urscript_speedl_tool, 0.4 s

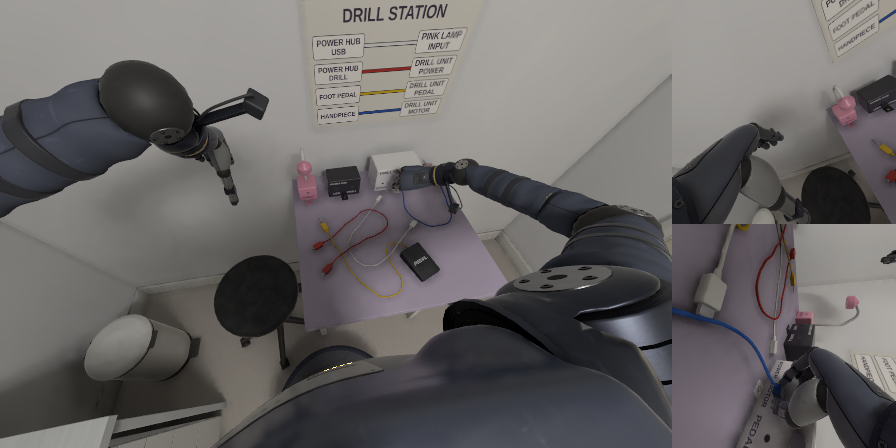R 226 568 578, -15 71 69, -98 -1 -20, 9, tips 16 30 124, 16 63 126, 7 45 62, -10 44 56, -22 42 51. L -210 309 332, 0 100 0, 36 0 -93, 96, tips 15 12 123, 21 -106 124, 4 -106 125, -13 -107 122, -28 -104 102. Camera 615, 0 82 58, 100 0 0

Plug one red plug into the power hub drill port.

speedl(in_tool([0.003, 0.018, -0.068, -0.19, 0.01, -0.19]), a=5) # right
rq_move(194) # right
set_thumb([-0.003, -0.017, 0.000]) # right
set_index([-0.001, 0.024, -0.003]) # right
set_middle([0.000, -0.003, 0.022]) # right
set_ring([0.000, -0.011, 0.017]) # right
set_little([0.002, -0.006, 0.018]) # right
speedl(in_tool([-0.001, 0.000, 0.000, 0.00, 0.00, 0.00]), a=5) # left
rq_move(0) # left
set_thumb([0.000, 0.000, 0.000]) # left
set_index([0.000, 0.000, 0.000]) # left
set_middle([0.000, 0.000, 0.000]) # left
set_ring([0.000, 0.000, 0.000]) # left
set_little([0.000, 0.000, 0.000]) # left
